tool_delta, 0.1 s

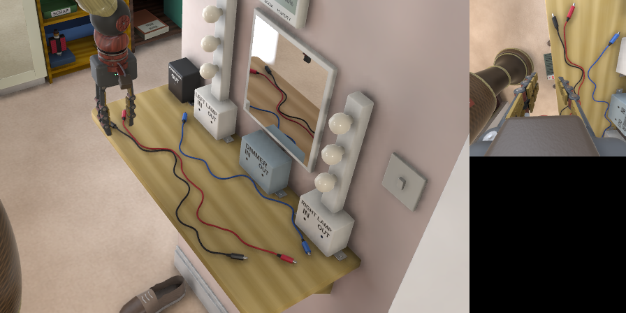R -205 931 1095, 0 100 -1, 88 0 48, 45. Base. Camera 1990, 5 68 73, 100 -8 0

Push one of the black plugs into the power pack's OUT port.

R554512515499502487500 B500500500
